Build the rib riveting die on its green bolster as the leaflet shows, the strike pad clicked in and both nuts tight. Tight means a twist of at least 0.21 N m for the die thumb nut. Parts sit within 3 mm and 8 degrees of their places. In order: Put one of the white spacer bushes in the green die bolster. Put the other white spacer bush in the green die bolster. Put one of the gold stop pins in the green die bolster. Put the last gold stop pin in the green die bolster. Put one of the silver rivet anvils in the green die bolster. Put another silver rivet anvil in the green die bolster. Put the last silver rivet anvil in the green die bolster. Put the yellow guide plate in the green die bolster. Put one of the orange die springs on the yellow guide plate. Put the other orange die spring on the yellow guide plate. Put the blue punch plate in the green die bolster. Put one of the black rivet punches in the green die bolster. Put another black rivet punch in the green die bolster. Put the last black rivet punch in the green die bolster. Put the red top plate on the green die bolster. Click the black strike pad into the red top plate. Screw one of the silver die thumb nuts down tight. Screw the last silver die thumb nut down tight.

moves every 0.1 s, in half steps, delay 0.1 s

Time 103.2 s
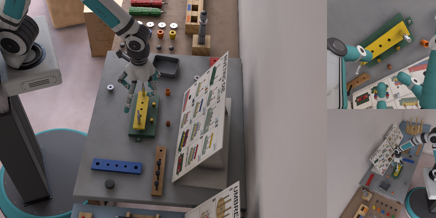C552 R477796505500600500600500491058t500463638i613463629m522530639r478530639l388463629e403666521

Rt500476511m513518510r486519510
Rt500462509m522531509r477531509
Rt500460503m523532504r477532504
Rm518525498r482525498
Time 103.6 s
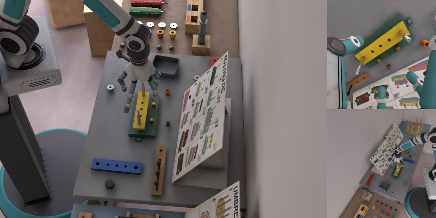C552 R477796505500600500600500491130t500425649i613463629m543559649r457559649l388463629e403666521

Rt500488498
Rt500493499
hold
Rm501501500
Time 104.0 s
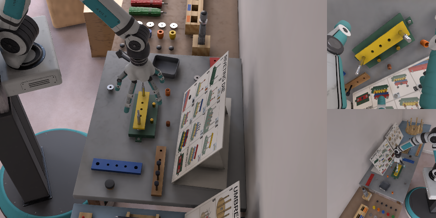C552 R477796505500600500600500491158t500410647i613463629m552572647r448572647l388463629e403666521

hold
R500500500500504500500t500503500m499498500r501498500
R506502508500514500500t500507500m496495500r503495500
R513502516500524500500t500509500m494492500r505493500
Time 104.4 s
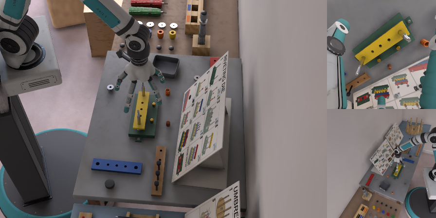C552 R478797506500600500599500487157t500413647i613463629m551570647r449570647l388463629e403666521

R517502521500530500500t500510500m494492500r506492500
R518502522502532499500t500509500m494492500r506492500
R519504524502534499500t500507500m494492500r506492500
R519504524500534500500t500505500m494491500r506491500
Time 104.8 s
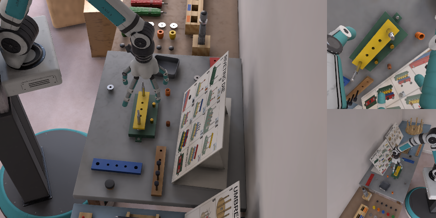C552 R482798510500600500593500463132t500425647i613463629m543559647r456560647l388463629e406668522

R521504523500534500500t500505500m494491500r507491500
R520502521500534500500t500506500m494491500r507491500
R518502522502534499500t500507499m493491500r507491500
R518504522502534499500t500508500m493491500r507491500
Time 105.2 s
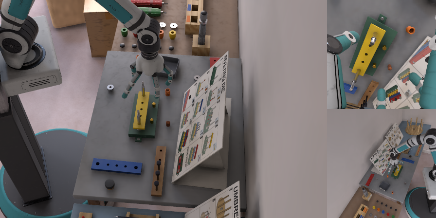C552 R486798515499600500583500444112t500432647i613463629m537550647r464550647l388463629e409669523

R518504522499534498500t500508500m493491500r507491500
R521502523499532498500t500509500m493491500r507490500
R519502524500532500500t500508500m493491500r507490500
R518504522500534500500t500508500m493490500r507490500
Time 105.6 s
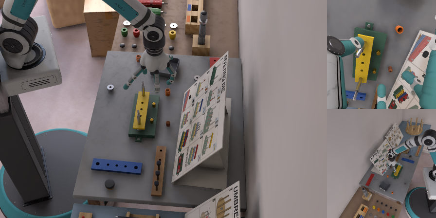C552 R491800521500600500563500423083t500444647i613463629m527538647r473538647l388463629e414671525

R518504522502534499500t500509500m493490500r507490500
R517506521502532499500t500510500m493490500r507491500
R517506521500532500500t500511500m493490500r507491500
R517510521500532500500t500511500m493491500r507491500
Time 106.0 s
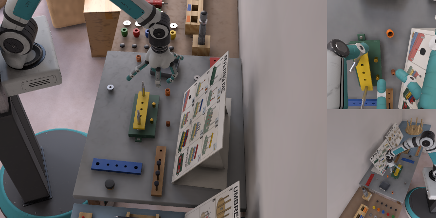C552 R495801526499600500542500409057t500456647i613463629m519526647r481526647l388463629e417673527

R516514519500528500500t500511500m496495500r503495500
R513518518499526498500t500511499m497495499r503495499
R513522516501524497500t500511499m498497499
R512522514502520499500t500508500
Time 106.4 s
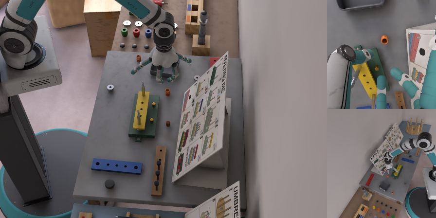C552 R499805530500600500523500403037t500470646i613463629m514520647r485520647l388463629e422676528

R510526511500516500500t500504498i498500501m497495498r503495498l501500501
R506528508500514500500t500500501i499500500m500499500r500499500l499500500
R504528507500512500500t500502501m500501501
R503526505501510497500t500504499i500500501m498498499r502498499l501500501
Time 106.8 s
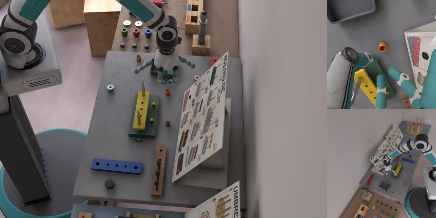C552 R501811532499600500512500401031t500473647i612464630m513518646r487518646l387463629e426679529

R502528504501506497500t500513494i499501502m494492495r506492495l505501504
R501530502500504500500t500501500i501500500m501500500r500501501l501500500
R501530502m503504502l498500498
R501530502500502500500t500495503
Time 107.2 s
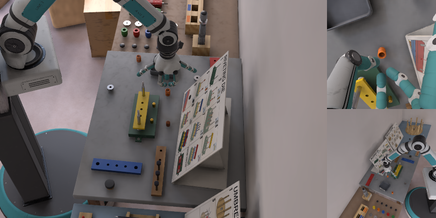C552 R501818533500600500508500400025t500478646i613464629m512516645r488516646l389464630e430682530

R500528500r498503501
R497524499
R497512499
hold
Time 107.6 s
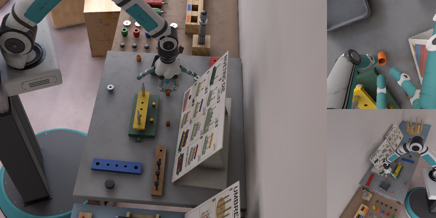C552 R501823533500600500507500400031t500477646i613464629m514519647r486519647l387464629e433685530

R499498498
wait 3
R499498498
hold
hold
R499500498
R499512498
R500526500
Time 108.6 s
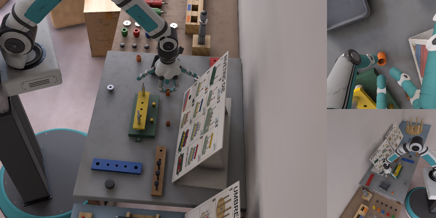C552 R502824533500600500507500400031t500477646i613464629m514519647r486519647l387464629e434686530

R500532500
R498530501t500501500m499499500r501498500
R497518499t500505500m497496500r503496500
R497506499r503496500
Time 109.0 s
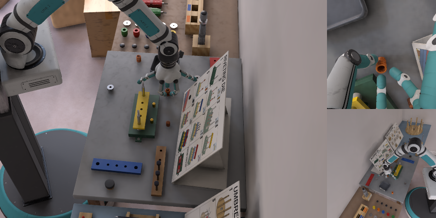C552 R502830533500600500507500400029t500477646i613464629m513518647r487518647l387464629e437689530

Rt500505500m497496500r503496500
Rt500505500m497496500r503495500
Rt500505500m497496500r503495500
Rt500500499r504495500
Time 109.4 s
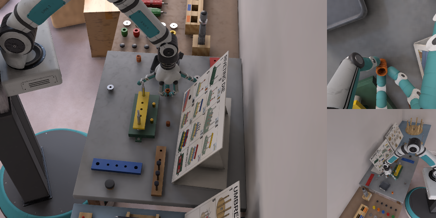C552 R502831533500600500507500400018t500483647i613464629m510514647r490514647l387464629e437689530

Rt500505497i499500500m497496497r503496497l501500501
Rt500510494i497501503m494492494r506493494l504501504
Rt500511494i493502506l506502505
Ri493502506l506502505
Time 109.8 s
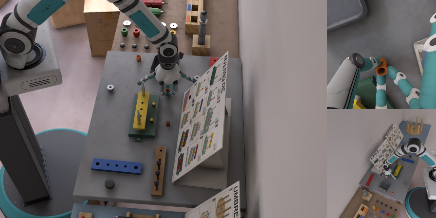C552 R502831533500600500507500400015t500484646i609465633m510513646r491512647l389464631e437689530

Ri493502505m495494496l506502505
Ri495502504l506502505
Ri496501503l506502504
R499494498t500509496i495501503l506502504
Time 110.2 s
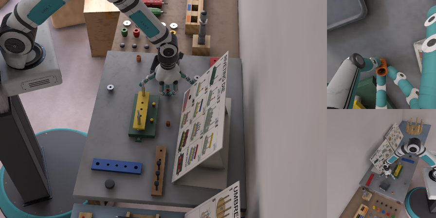C552 R502831533500600500507500400015t500484646i602467638m510513647r491512647l396467637e437689530

R499480498i498501501l507502504
R497460499i499500501m495493495l507502504
R495436494t500509495i497501502l507502504
R491416487l506502503
